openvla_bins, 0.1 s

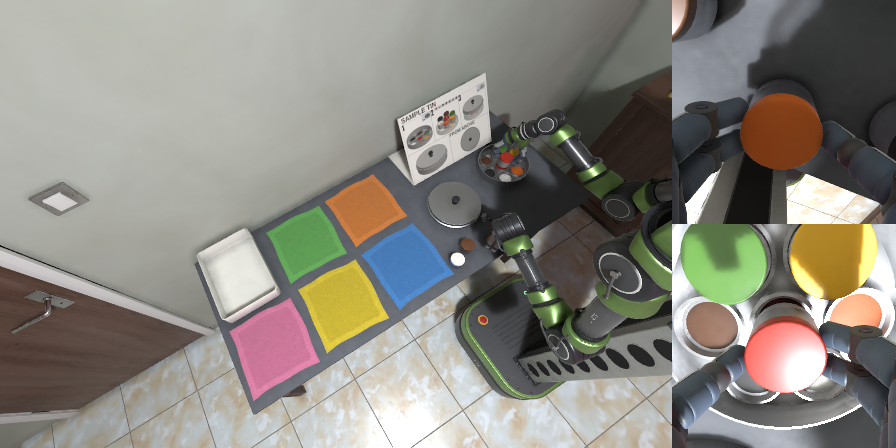R 697 -272 1338, 11 45 88, 89 35 -29, 42, tips 0 -30 145, 12 30 147, -12 29 147. L 591 60 1213, 10 45 89, 61 -73 30, 43, tips 0 30 145, 12 -30 146, -12 -30 147. Base. Camera 1980, -10 -45 -89

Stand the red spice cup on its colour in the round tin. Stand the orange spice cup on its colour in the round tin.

128 128 128 128 128 128 56 128 128 128 128 128 128 128 128 128 128 128 128 128 128 128 56 128 128 128 128 128 128 128 128 128 128 128 128
